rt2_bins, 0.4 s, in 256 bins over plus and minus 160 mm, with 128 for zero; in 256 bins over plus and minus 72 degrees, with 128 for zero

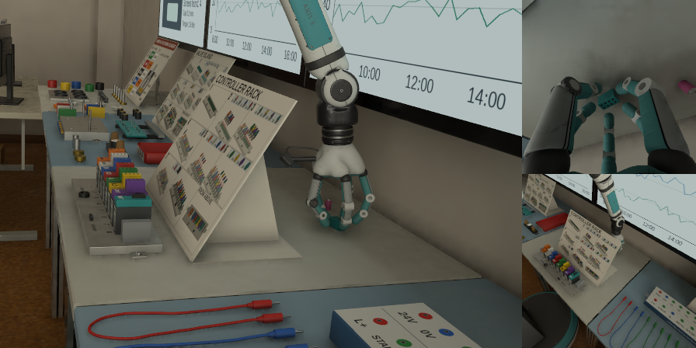R 664 -136 803, 13 -3 -99, 98 18 13, 46, tips 0 -31 147, 29 -9 147, 18 25 147, -18 25 146, -29 -9 147. Base. Camera 124 -1185 1160, 32 92 -24, 95 -31 9

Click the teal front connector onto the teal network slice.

0 128 128 128 128 128 128 199 128 134 128 123 129 128 124 124 128 131 124 127 133 129 128 128 128 128
